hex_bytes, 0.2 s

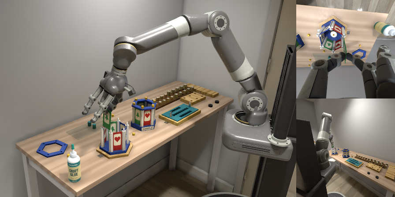R -146 566 1154, -26 96 8, -64 -11 -76, 0, tips 0 -12 175, 30 101 174, 0 9 178, -30 95 177. Base. Camera 788, 2 40 91, 100 -4 0

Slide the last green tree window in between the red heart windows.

80F7F8837800800800FFF800800800800800800800800800800800800800800800
